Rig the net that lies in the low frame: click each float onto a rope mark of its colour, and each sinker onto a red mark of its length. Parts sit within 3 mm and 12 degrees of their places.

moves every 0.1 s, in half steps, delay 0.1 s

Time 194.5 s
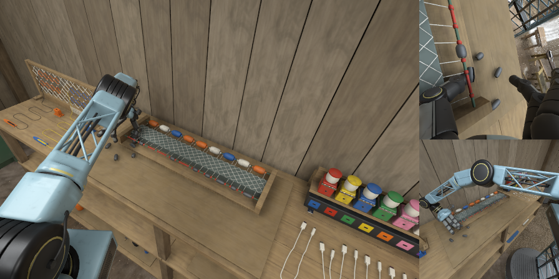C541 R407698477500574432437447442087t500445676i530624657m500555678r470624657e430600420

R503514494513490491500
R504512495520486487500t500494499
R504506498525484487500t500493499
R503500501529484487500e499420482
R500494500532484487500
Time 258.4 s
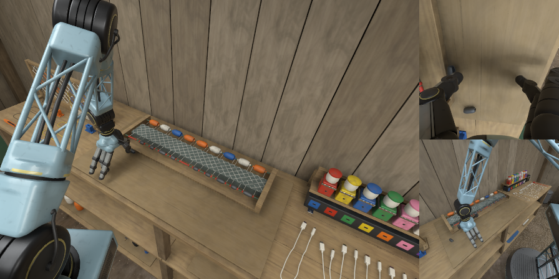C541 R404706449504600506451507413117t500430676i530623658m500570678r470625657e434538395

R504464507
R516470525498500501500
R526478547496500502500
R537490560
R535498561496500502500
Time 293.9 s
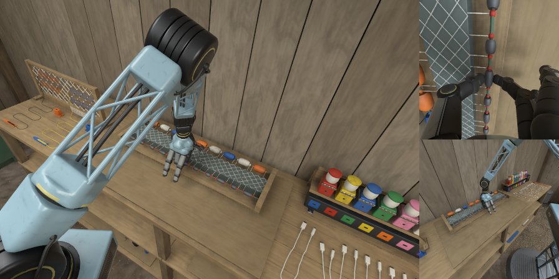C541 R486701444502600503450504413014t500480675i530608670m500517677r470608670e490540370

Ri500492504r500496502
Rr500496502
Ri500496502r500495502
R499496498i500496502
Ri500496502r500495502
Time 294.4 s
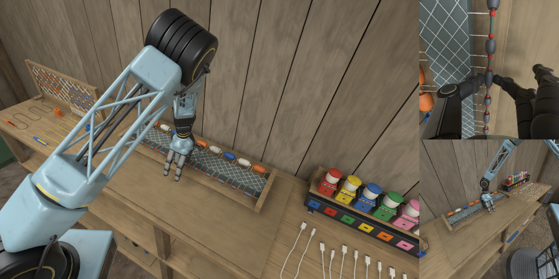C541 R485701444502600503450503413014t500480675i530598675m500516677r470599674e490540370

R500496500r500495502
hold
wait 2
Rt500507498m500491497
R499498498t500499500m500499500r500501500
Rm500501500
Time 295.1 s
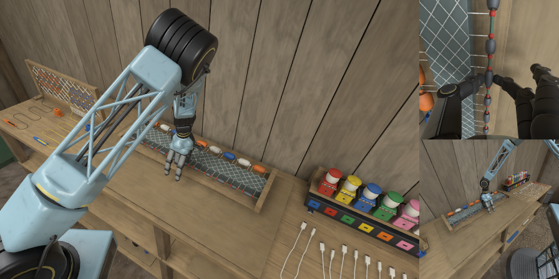C541 R486701444502600503450503413015t500479676i530595676m500517677r470594676e490540370

R500498500
R500490500t500500499m500501499
R500478500t500499500
R499464498t500495500i500502499m500505500r500501499
R501450497t500491500i500515492m500510501r500515492
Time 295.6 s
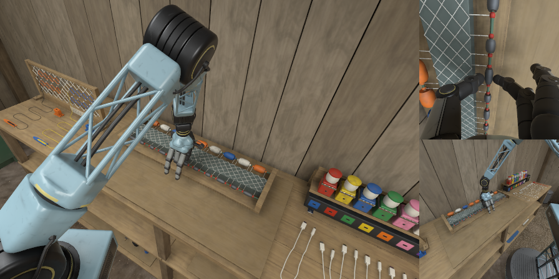C541 R485697444502600503450504413018t500477675i530595676m500518677r470596676e490539369

R500420496t500488500i500522487m500513501r500517491
R493390492t500487500i500522486m500513500r500516490
R482376471t500487500i500514490m500512500r500514490
R466384446t500488500i500509493m500512500r500512491e463418415
R449416414t500488500m500512500r500509492e454420416
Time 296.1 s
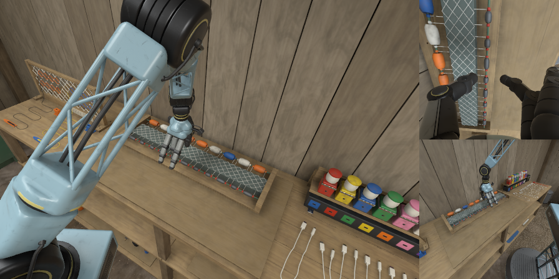C541 R482670438502600504450504413055t500460676i530621660m500538678r470620661e483520352

R435450392t500488500i500503497m500512500r500504496e446426422
R430480383t500487500i500503497m500512500r500504496e443436433
R433494389t500487500i500504497m500512500r500505496e446450443
R448502412t500487500m500512500e459466458
R463502440t500487500i500503497m500512500e474478473
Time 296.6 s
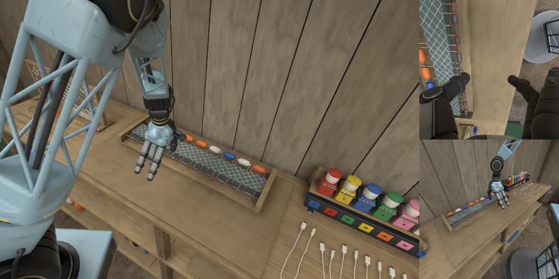C541 R467663413502600504450505413087t500444676i530623658m500554678r470623659e471506337

R480502468t500488500i500501499m500512500r500501499
R491500484t500488500m500511500
Rt500492500
hold
hold
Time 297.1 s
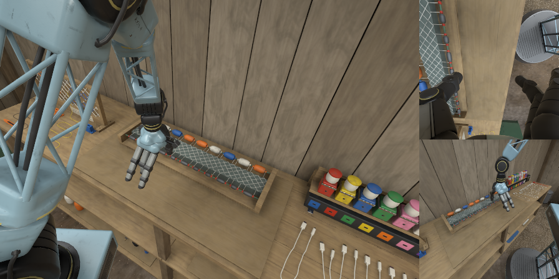C541 R463663407502600504450504413118t500429676i530625657m500569678r470625657e467503333

hold
hold
hold
hold
hold
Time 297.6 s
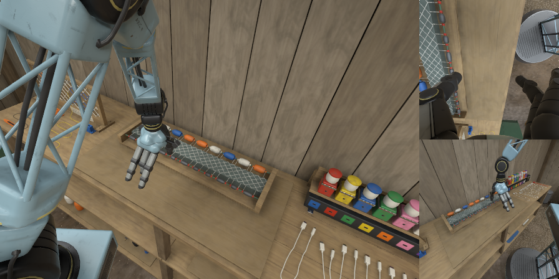C541 R463663407501600503450504413119t500428676i530625657m500570678r470625657e467503333

hold
hold
hold
hold
hold
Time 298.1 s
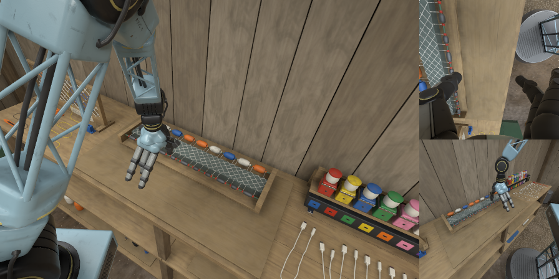C541 R463663407501600503450504413119t500428676i530625657m500570678r470625657e467503333

done
